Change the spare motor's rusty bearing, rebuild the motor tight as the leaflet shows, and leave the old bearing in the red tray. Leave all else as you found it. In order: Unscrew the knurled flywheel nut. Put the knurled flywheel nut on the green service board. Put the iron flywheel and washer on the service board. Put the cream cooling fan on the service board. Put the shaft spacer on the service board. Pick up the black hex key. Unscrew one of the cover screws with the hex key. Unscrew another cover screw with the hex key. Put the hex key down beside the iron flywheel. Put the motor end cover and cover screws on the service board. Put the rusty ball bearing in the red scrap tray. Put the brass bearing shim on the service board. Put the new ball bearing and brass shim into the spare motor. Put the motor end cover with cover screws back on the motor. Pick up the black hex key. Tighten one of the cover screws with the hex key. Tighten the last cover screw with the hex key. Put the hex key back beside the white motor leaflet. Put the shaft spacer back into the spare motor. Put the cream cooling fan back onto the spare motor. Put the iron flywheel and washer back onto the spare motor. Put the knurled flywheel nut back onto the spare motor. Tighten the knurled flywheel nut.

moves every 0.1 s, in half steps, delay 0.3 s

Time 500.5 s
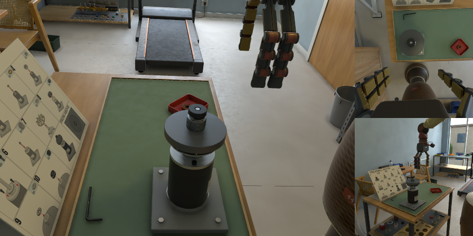C535 R535557373500600500491500600132e630444386

hold
R502498501500500500500
hold
hold
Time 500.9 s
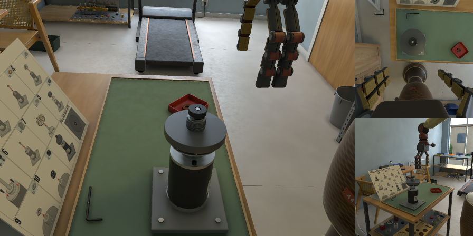C535 R536557373500600500487500599132e631443386

hold
hold
hold
hold
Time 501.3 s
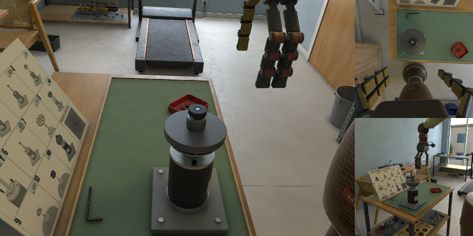C535 R536557373500600500487500599132e631443386

done
